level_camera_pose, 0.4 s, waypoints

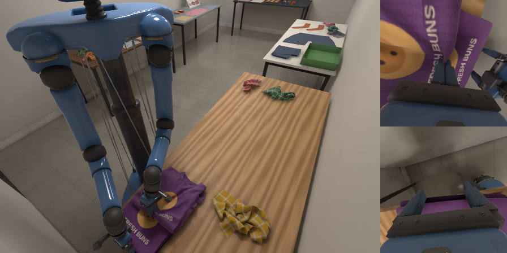R -331 975 262, -5 98 -18, -80 7 60, 93. L -220 927 392, -14 93 -33, -56 -35 -75, 6. Base. Camera 1798, -3 68 73, 100 4 0
R417744316495598482420507560093 L445732348486593467444465425006 B500500500

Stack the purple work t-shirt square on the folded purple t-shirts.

R418744316500599490420506560093 L445732348475584451449446433000
